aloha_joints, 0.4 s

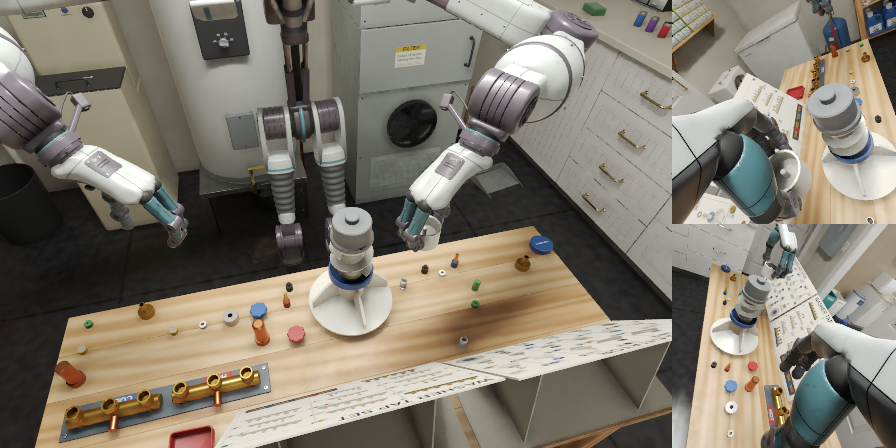R joints 101 83 -102 116 106 -49 -33, 528 -354 332, 0 1 -100, 53 85 1, 84, tips 21 6 153, 33 110 155, 9 110 154. L joints 65 52 -61 111 78 -62 -9, 618 133 296, 0 0 -100, -50 87 0, 50, tips 22 -22 153, 34 -92 155, 9 -91 154. Torso joints 565. Camera 1079 -138 835, -68 15 -72, 23 97 -2
[1.138, 0.911, -1.067, 1.938, 1.357, -1.083, -0.150, 0.42, 0.022, -0.022, 0.153, 0.034, -0.092, 0.155, 0.009, -0.091, 0.154, 1.759, 1.442, -1.776, 2.032, 1.856, -0.854, -0.570, 0.70, 0.021, 0.006, 0.153, 0.033, 0.110, 0.155, 0.009, 0.110, 0.154, 0.565]

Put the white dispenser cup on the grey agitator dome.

[1.234, 0.825, -1.061, 2.045, 1.321, -1.199, 0.059, 0.29, 0.023, -0.044, 0.149, 0.033, -0.080, 0.153, 0.009, -0.080, 0.151, 1.759, 1.442, -1.777, 2.032, 1.855, -0.853, -0.570, 0.70, 0.021, 0.006, 0.153, 0.033, 0.110, 0.155, 0.009, 0.111, 0.154, 0.566]
